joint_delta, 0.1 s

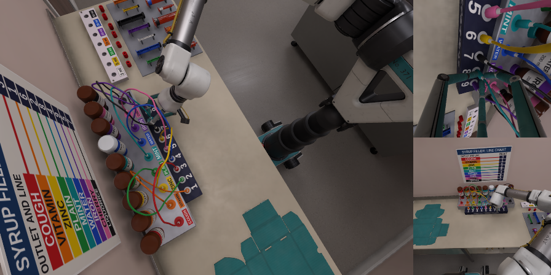R joints 107 55 -122 101 -121 59 -100, 643 -332 76, 53 -21 -83, 77 -30 57, 13, tips 0 -17 199, 9 6 200, -9 5 200. Torso joints 391. Base. Camera 624 -16 784, -18 -20 -96, -88 48 7

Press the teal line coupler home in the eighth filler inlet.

R500500500500500500500487t500509497i487493496m512494496 B500500500
